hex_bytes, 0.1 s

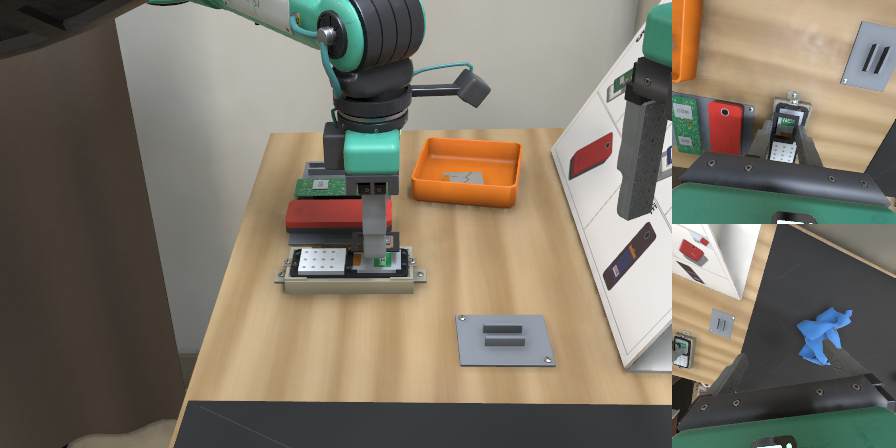R 198 239 369, 0 100 0, 47 0 -88, 110. L 19 406 669, 0 100 2, -6 2 -100, 35. Camera 452, -2 51 86, 100 5 0

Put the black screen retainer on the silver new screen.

80080080080080080000080281582E800800800FFF
